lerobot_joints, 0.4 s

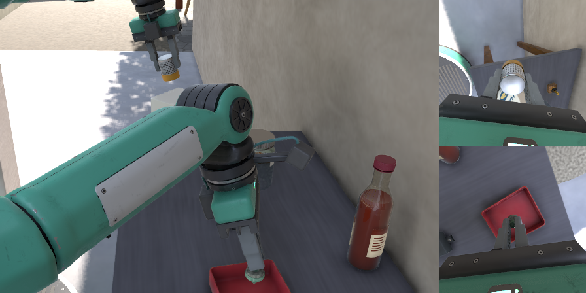R joints 53 65 -54 113 -119 89 58, 573 -392 91, 29 -10 -95, -28 -96 2, 9. L joints 80 57 -74 126 75 -93 138, 514 245 170, 27 0 -96, 91 -32 26, 38. Torso joints 464. Base. Camera 414 -867 495, 19 88 -44, 98 -19 4
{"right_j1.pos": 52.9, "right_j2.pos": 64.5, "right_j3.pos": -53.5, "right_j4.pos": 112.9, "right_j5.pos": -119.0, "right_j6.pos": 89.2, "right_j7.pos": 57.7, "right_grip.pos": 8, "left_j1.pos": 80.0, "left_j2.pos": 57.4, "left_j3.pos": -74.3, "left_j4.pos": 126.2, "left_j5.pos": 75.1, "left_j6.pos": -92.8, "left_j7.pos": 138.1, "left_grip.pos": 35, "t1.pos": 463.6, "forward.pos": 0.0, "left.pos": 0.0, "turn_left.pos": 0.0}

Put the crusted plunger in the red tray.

{"right_j1.pos": 49.7, "right_j2.pos": 64.1, "right_j3.pos": -54.8, "right_j4.pos": 111.8, "right_j5.pos": -121.9, "right_j6.pos": 85.4, "right_j7.pos": 58.1, "right_grip.pos": 0, "left_j1.pos": 80.0, "left_j2.pos": 57.4, "left_j3.pos": -74.3, "left_j4.pos": 126.2, "left_j5.pos": 75.1, "left_j6.pos": -92.9, "left_j7.pos": 138.1, "left_grip.pos": 26, "t1.pos": 463.7, "forward.pos": 0.0, "left.pos": 0.0, "turn_left.pos": 0.0}
